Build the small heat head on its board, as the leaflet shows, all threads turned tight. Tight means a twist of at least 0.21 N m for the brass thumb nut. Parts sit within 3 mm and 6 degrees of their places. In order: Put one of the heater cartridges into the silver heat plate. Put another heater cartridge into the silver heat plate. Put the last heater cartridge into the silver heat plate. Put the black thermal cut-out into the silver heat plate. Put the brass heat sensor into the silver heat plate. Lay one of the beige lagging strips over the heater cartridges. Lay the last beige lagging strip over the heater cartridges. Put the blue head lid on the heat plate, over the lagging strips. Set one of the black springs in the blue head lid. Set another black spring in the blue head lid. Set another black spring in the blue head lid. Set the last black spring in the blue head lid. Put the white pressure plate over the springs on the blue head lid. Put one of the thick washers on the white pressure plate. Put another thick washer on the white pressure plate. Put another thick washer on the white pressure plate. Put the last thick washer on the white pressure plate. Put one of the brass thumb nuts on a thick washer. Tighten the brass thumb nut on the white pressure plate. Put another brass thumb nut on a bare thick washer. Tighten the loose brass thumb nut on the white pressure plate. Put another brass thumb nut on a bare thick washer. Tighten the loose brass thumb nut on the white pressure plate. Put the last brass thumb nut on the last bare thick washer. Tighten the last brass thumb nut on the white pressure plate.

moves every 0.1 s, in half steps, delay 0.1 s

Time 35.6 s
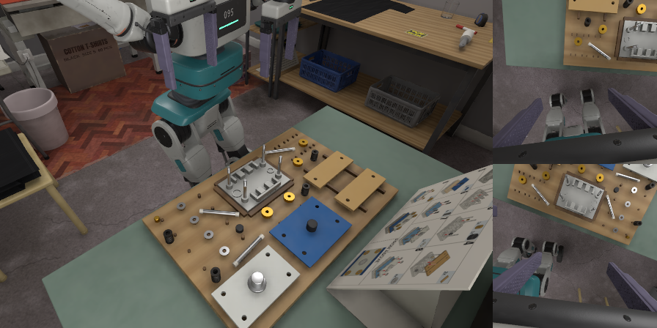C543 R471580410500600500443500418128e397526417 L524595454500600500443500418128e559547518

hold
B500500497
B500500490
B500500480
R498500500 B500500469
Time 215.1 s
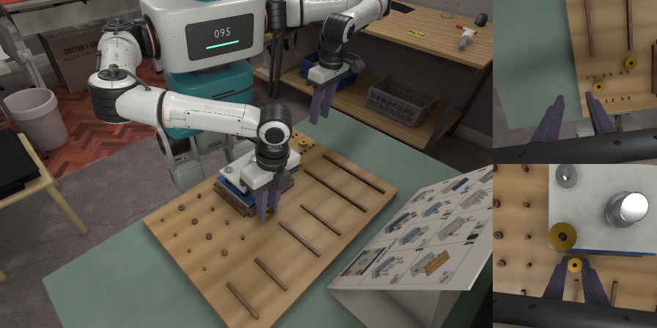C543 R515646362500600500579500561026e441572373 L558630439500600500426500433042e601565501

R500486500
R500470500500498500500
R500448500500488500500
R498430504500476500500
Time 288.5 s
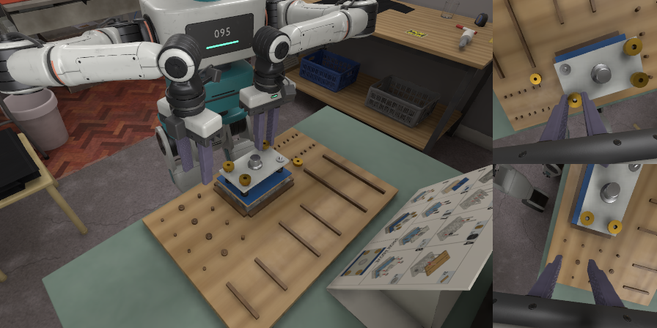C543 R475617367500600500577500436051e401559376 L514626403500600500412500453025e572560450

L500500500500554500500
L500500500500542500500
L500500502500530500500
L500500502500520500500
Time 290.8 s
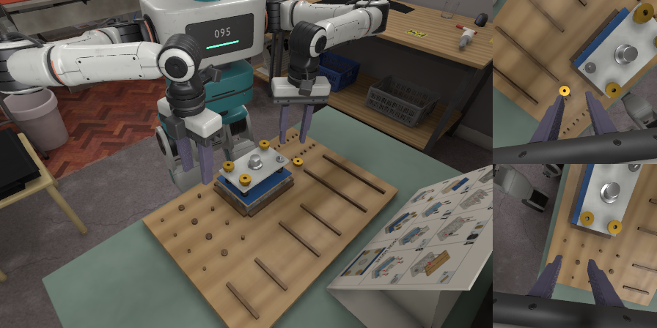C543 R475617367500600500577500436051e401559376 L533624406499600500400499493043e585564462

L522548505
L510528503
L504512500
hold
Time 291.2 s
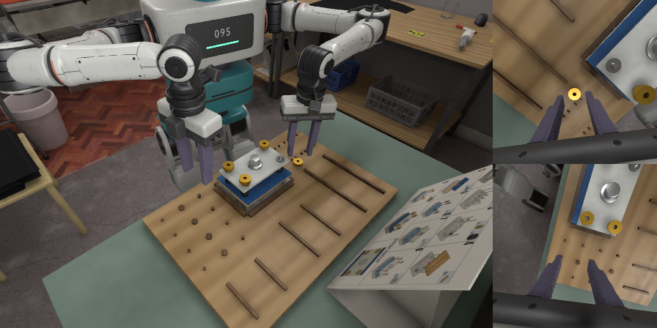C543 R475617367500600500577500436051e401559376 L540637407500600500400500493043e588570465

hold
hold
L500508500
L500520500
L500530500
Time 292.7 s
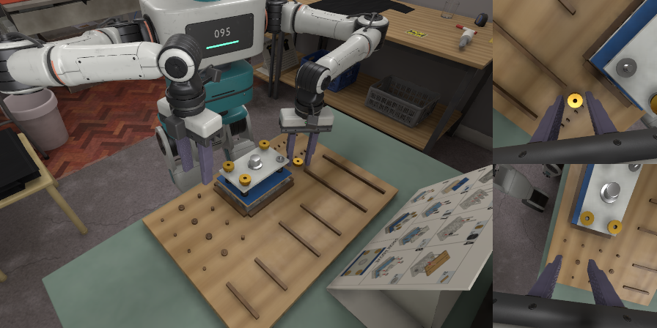C543 R475617367500600500577500436051e401559376 L540646407500600500400500493043e588574465

hold
hold
L500490500
L500476500
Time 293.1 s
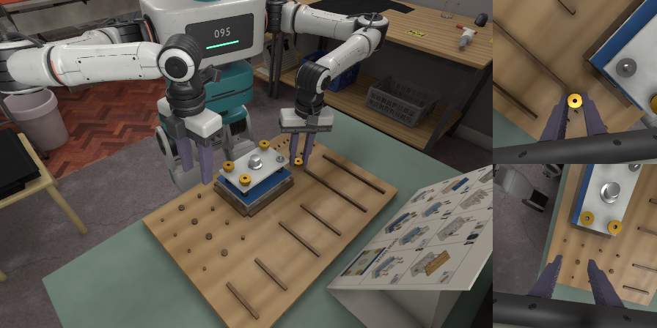C543 R475617367500600500577500436051e401559376 L540646407500600500400500493026e588574465

L496454498500492500500
L493430493500482500500e491460493
L484418484500474500500e480452481
L467420470500472500500e464452465
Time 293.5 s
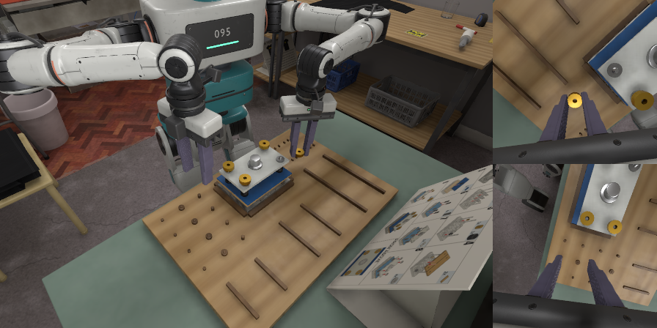C543 R475618367500600500577500436051e401559376 L539634406500600499401500484026e588569464

L453436454502472500500
L444458445500474500500
L450480449500474500500
L463494461498472500500
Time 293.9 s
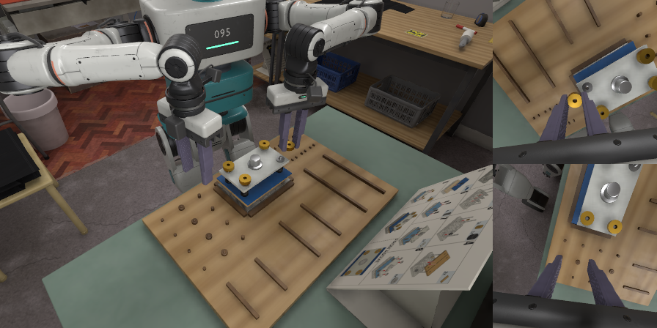C543 R475618367500600500577500436051e401559376 L528622396500600501407500464026e578561455

L479500477498456500500
L491500491498430500500
L498500498498412500500
L500500502500404500500
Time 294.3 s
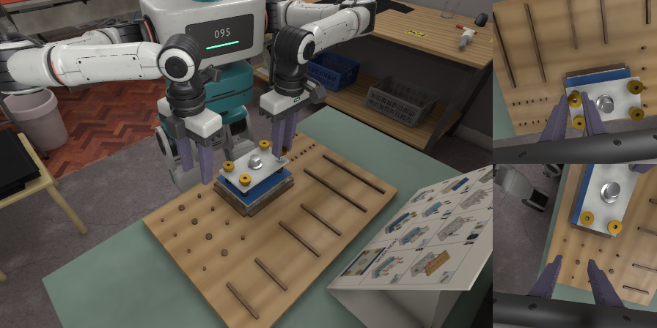C543 R475617367500600500577500436051e401559376 L524621391500600500425500434026e571559450

L500500500500404502500
L500500500500404500500
L500500500500404500500
L500498500500404500500e498482504
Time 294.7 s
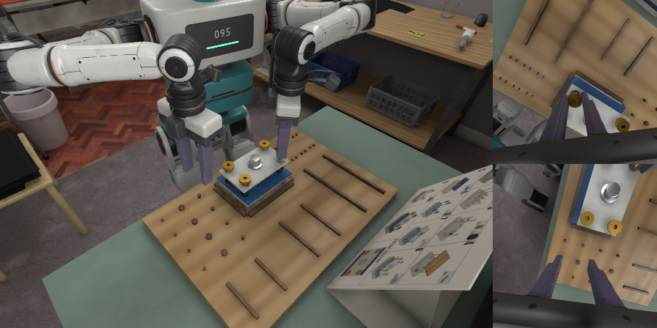C543 R475617367500600500577500436051e401559376 L524622392500600500497500400026e571557450

L500498500500404500500
L500500500498404500500
L500502500500404500500
L500498500500404500500
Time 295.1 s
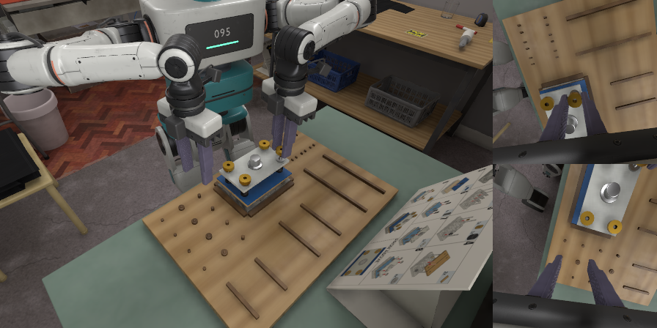C543 R475617367500600500577500436051e401559376 L524622392500600500558500419026e571554451

L500498500500404500500
L500500500500404500500e495480505
L500500500500426500500
L500498500500464500500
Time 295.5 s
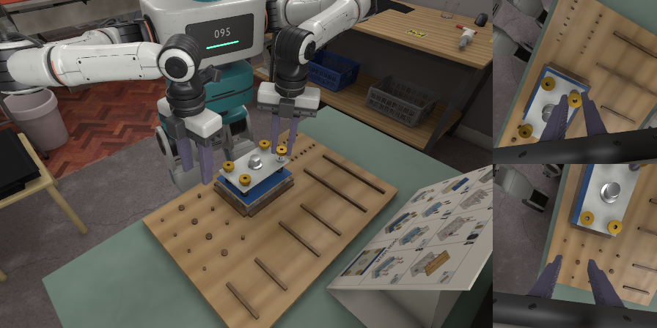C543 R475618367500600500577500436051e401559376 L524621391500600500599500486026e570551451

hold
hold
L500506500
L500512500
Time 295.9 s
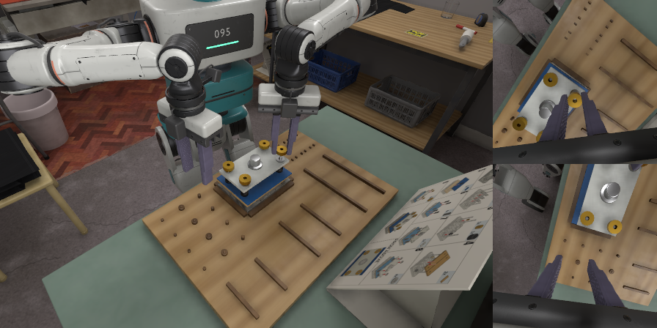C543 R475617367500600500577500436051e401559376 L524621391500600500600500495026e569550452

L500514500
L500510500
L500508500
L502506500500506500500
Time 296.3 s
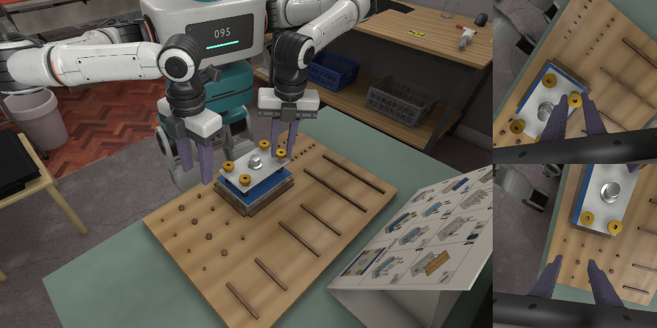C543 R475617367500600500577500436051e401559376 L524624391500600500600500495026e570551451

L500504500500544500500
L500500500500584500500
L500500500500600500500
L500500500500604500500
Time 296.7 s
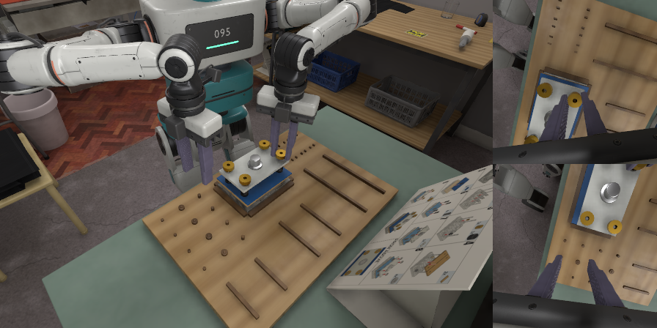C543 R475617367500600500577500436051e401559376 L524625392500600500593500462026e570553451

L500500500500604500500
L500500500500604500500
L500500500500604500500e502510498
L500500500500602500500
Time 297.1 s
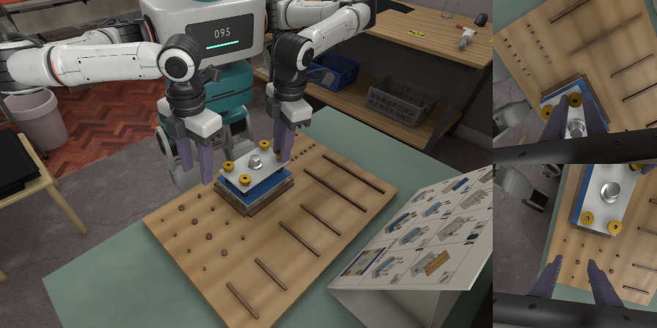C543 R475617367500600500577500436051e401559376 L524625392500600500538500408026e571557450

L500502500500602500500
L500500500500604500500
L500500500500604500500
L500500500500604500500
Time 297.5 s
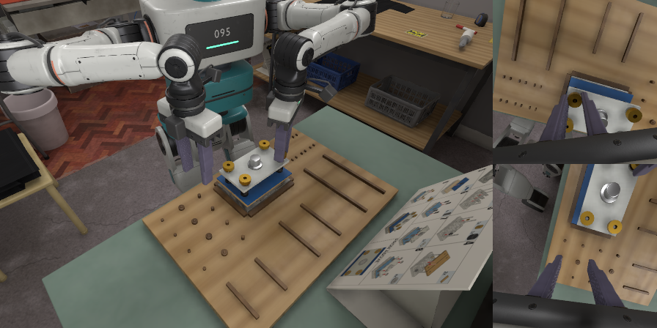C543 R475617367500600500577500436051e401559376 L524625392500600500461500408026e572560450

L500500500500604500500e500506498
L500500500500604500500
L500500500500604500500
L500500500500604500500
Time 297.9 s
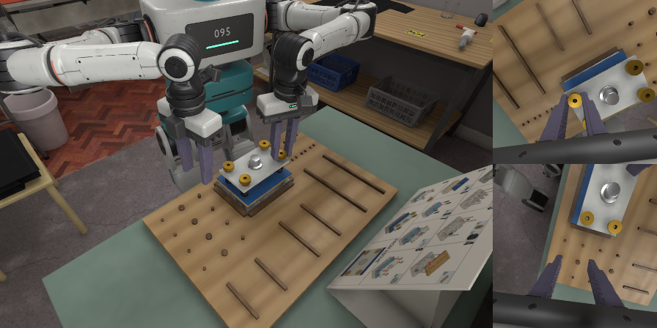C543 R475617367500600500577500436051e401558376 L524625391500600500404500473026e572562450

L500500500500604500500
L500500500500596500500
L500500500500560500500
hold
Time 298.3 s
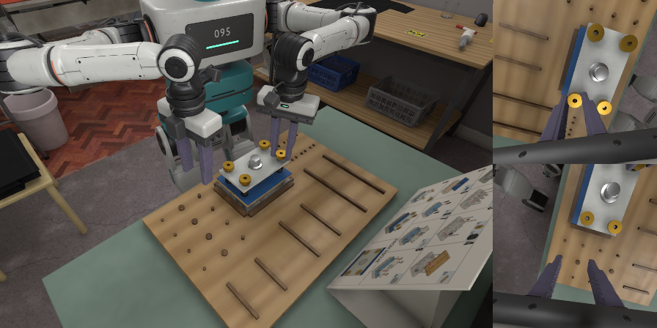C543 R475618367500600500577500436051e401558376 L524625391500600500410500544026e572564449

hold
hold
L500502500500500500510
L500502500500500500508
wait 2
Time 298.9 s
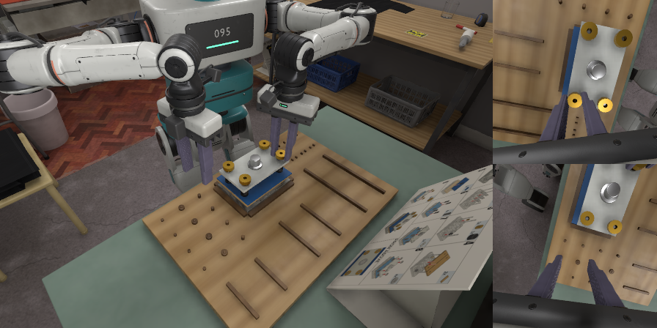C543 R475617367500600500577500436051e401558376 L524625392500600500412500547034e572564449

L500498500500476500500
L500498500500432500500
L500498500500402500500e498484502
L500500500500394500500
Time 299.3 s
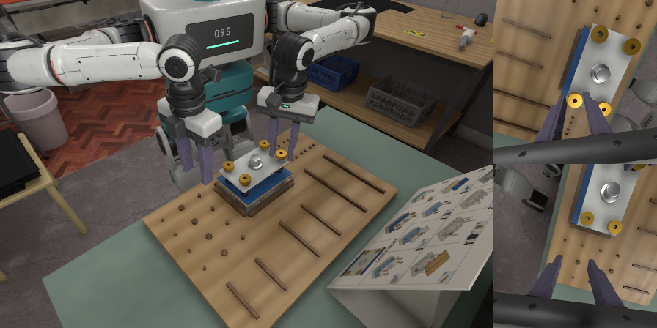C543 R475617367500600500577500436051e401558376 L524625391500600500403500524034e572564449

L500500500500392500500
L500500500500392500500
L500500500500392500500
L500500500500392500500
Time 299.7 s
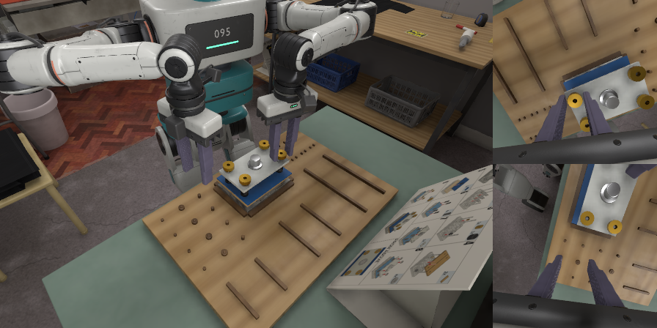C543 R475617367500600500577500436051e401559376 L524625391500600500416500446034e572561450

L500500500500392500500
L500500500500392500500e498482504
L500500500500392502500
L500500500498392500500
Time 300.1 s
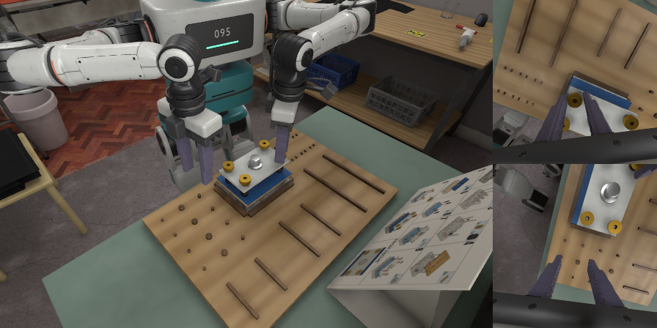C543 R475617367500600500577500436051e401559376 L524625391501600500483500401034e571558450

L500500500500392500500
L498500500500394500500
L500498500500392500500
L500500500500392500500
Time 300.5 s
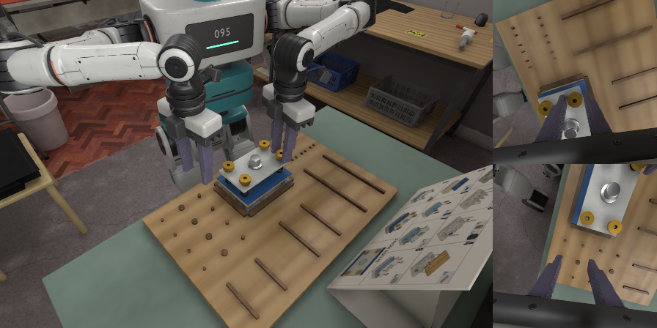C543 R475617367500600500577500436051e401559376 L524625391500600500561500421034e571556450

L502500500498392500500e495478505
Re500494502 L500500500498392500500
L500498500500392500500
L500500500500392500500
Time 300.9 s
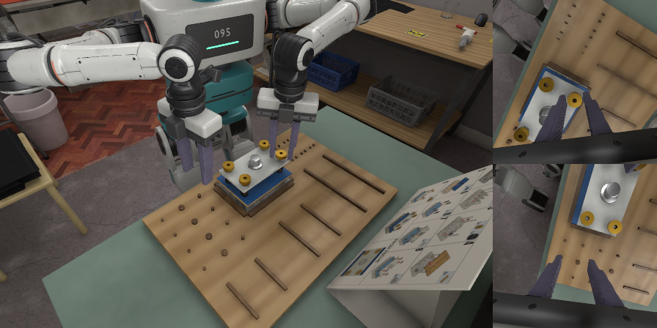C543 R475617367500600500577500436051e401558376 L524625391500600500600500492034e570552451

L500500500500392500500
L500500502500394500500
L500500500500394500500
L498500500500392500500
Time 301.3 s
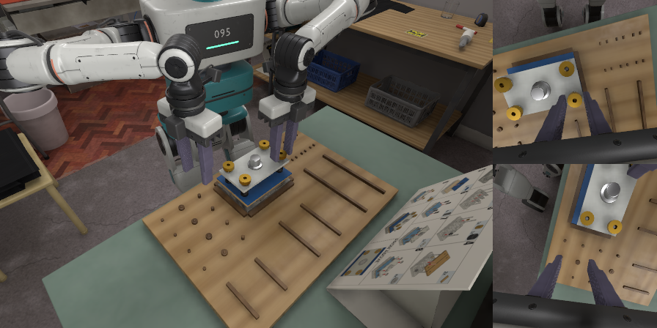C543 R475617367500600500577500436051e401558376 L524625392500600500574500568034e568548452

L500500500500392500500e486474502
L500500500500392500500
L500500500500392500500
L500500500500392500500
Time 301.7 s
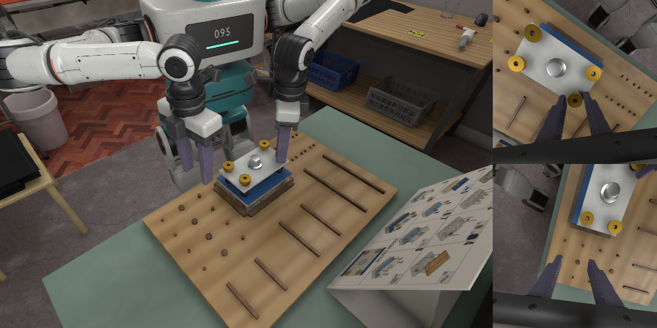C543 R475617367500600500577500436051e401558376 L524625391500600500500500600034e566543453

L500500500500418500500
L500500500500462500500
hold
hold
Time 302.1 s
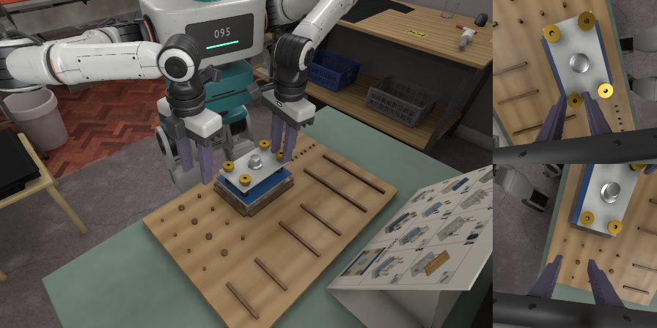C543 R475617367500600500577500436051e401558376 L524625392500600500445500583034e564539453

L500498500500500500488
hold
hold
hold
hold
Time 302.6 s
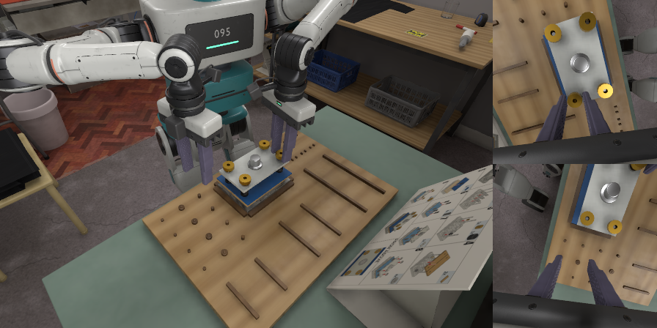C543 R475617367500600500577500436051e401558376 L524625392500600500445500583032e564539453

hold
L500500500500526500500
L500500500500570500500
L500500500500598500500
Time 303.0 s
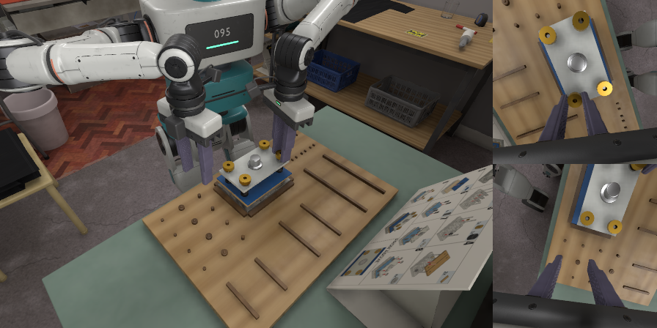C543 R475617367500600500577500436051e401558376 L524625391500600500451500587027e564540453

L500500500500608500500
L500500500500608500500
L500500500500608500500
L500500500500610500500
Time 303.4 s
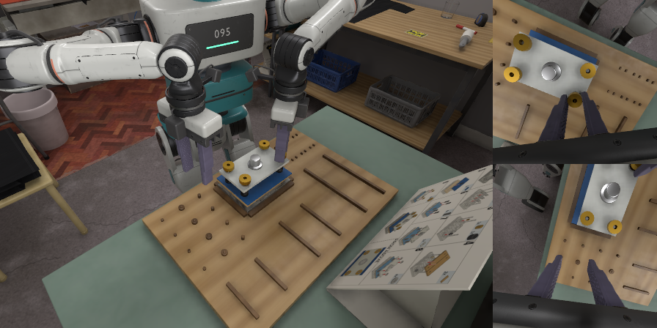C543 R475617367500600500577500436051e401558376 L524625392500600500537500593027e567545452

L500500500500610500500
L500500500500608500500e504514497
L500500500500608500500
L500500500500608500500
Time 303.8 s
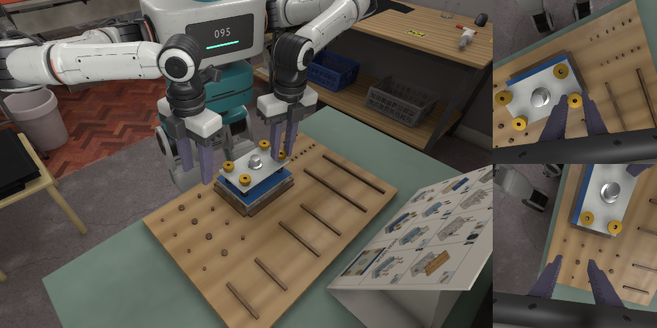C543 R475618367500600500577500436051e401558376 L524625392500600500594500534027e569549451

L500500500500610500500
L500500500500610500500
L500500500500608500500
L500500500500608500500
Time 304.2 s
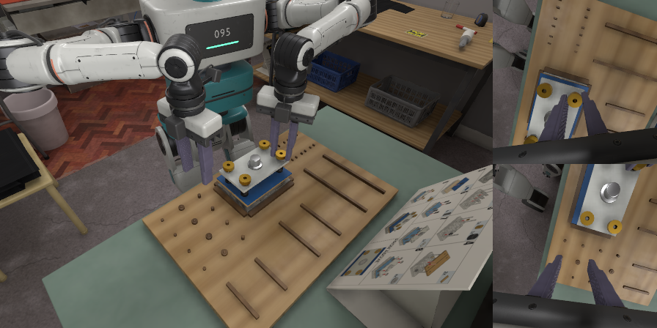C543 R475617367500600500577500436051e401558376 L524625392500600500588500453027e571554451

L500500500500610500500
L500500500500610500500e500510496
L500500500500608500500
L500500500500608500500
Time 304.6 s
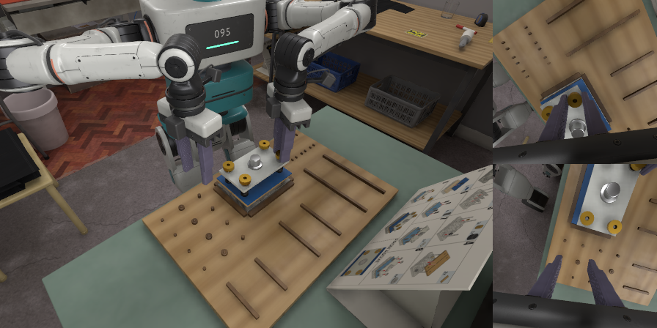C543 R475617367500600500577500436051e401558376 L524625392500600500525500403027e571557450

L500500500500610500500
L500500500500610500500
L500500500500608500500
L500500500500608500500
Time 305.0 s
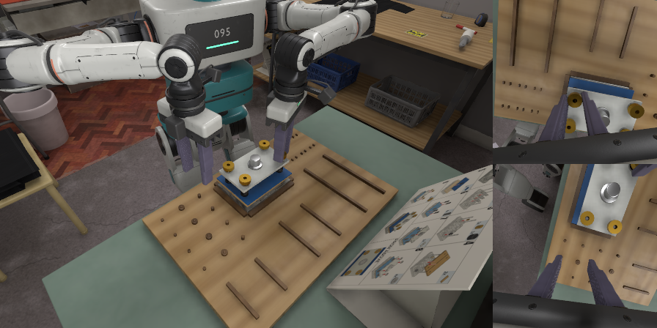C543 R475618367500600500577500436051e401558376 L524625391500600500445500417027e572560450

L500500500500610500500e498502498
L500500500500610500500
L500500500500608500500
L500500500500608500500
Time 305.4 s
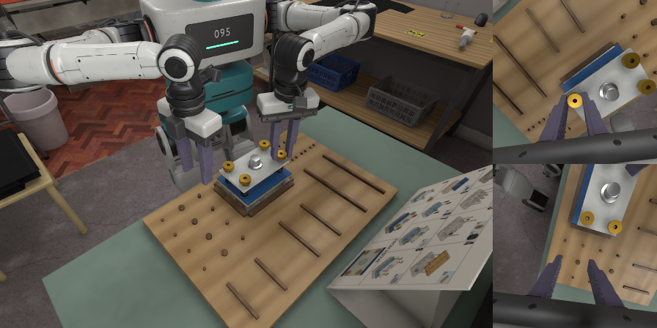C543 R475618367500600500577500436051e401558376 L524625391500600500401500485027e572562449

L500500500500610500500
L500500500500584500500
L500500500500540500500
hold
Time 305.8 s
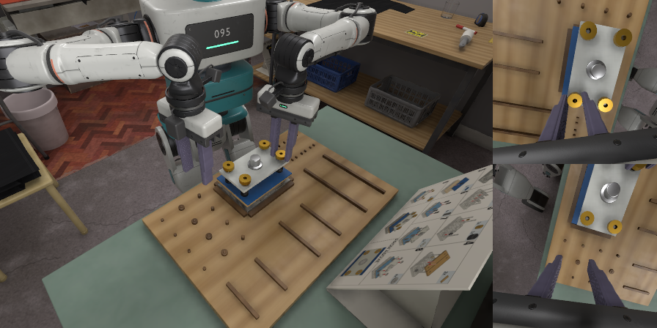C543 R475617367500600500577500436051e401558376 L524625391500600500414500551027e572564449

hold
L500500500500498500510
L500500500500500500507
L500500500500500500500
hold
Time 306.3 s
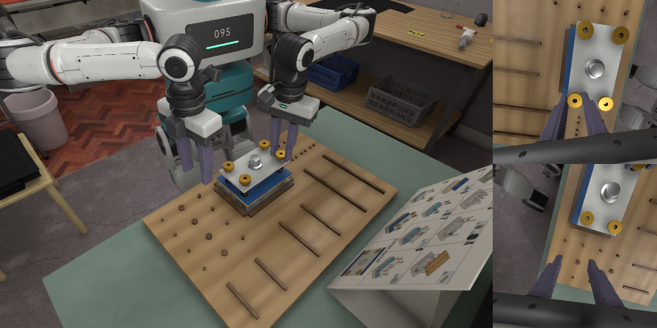C543 R475617367500600500577500436051e401558376 L524625391500600500415500552027e572564449

L500500500500492500500
L500500500500454500500
L500500500500412500500
L500500500500394500500
